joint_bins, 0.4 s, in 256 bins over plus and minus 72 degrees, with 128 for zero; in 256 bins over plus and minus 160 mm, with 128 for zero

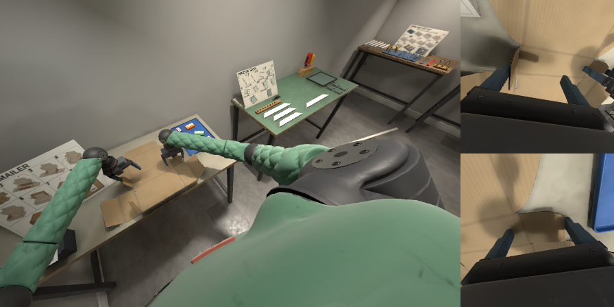R joints 37 23 -50 79 45 -88 41, 812 -113 17, 0 8 -100, -3 -100 -8, 101. L joints 41 29 -51 84 58 -85 37, 819 134 84, -1 -24 -97, -3 -97 24, 100. Torso joints 933. Base. Camera 125 -45 845, 49 -38 -79, -60 -80 1

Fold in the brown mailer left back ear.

128 128 128 128 128 128 128 233 132 117 117 121 112 123 138 232 128 128 128 128
